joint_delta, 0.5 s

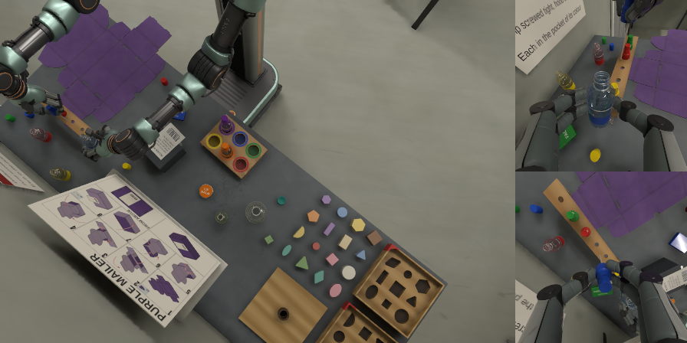R joints 58 -12 47 -2 -106 -136, 660 -102 226, -2 8 -100, -82 56 6, 12, tips 0 -14 144, 12 14 146, -12 16 146. L joints 32 -5 67 42 -76 14, 662 34 163, 33 -71 -63, -94 -31 -14, 29, tips 0 23 144, 12 -24 146, -12 -24 146. Torso joints 843. Base. Camera 558 624 1303, -13 -10 -99, -63 78 0

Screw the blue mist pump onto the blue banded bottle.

R522514510610474721488t500527485i500477490m500476489 L499500502500500501485t500471486i500523492m500525490 B500500500
